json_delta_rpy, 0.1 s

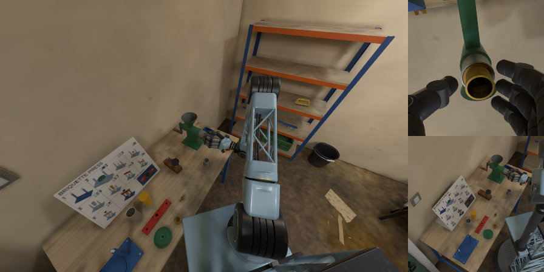R 684 -23 975, 67 74 5, -73 66 18, 54, tips 0 -38 176, 30 37 178, 0 39 178, -30 36 178. Camera 18 183 1694, 67 -17 -72, -25 -97 0

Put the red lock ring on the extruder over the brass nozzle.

{"arm": {"grip": 0.34}}
